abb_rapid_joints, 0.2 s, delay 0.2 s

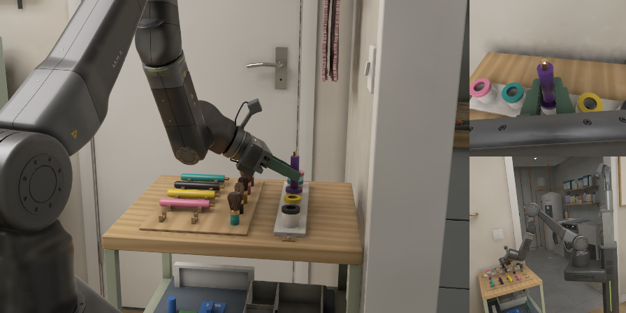R joints -25 56 95 -102 50 -33, 681 119 78, 72 -49 -49, -57 -83 1, 16. Torso joints 436. Base. Camera -149 -686 416, 62 74 -25, 77 -64 0
MoveAbsJ [-25.0,56.0,95.4,-101.6,50.1,-32.8], vmax, fine, tool0;
g_MoveTo 16.4;
Set_torso [435.8];
Set_base [0.0,0.0,0.0];

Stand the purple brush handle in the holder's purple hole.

MoveAbsJ [-25.0,55.9,95.5,-101.6,50.0,-32.8], vmax, fine, tool0;
g_MoveTo 38.4;
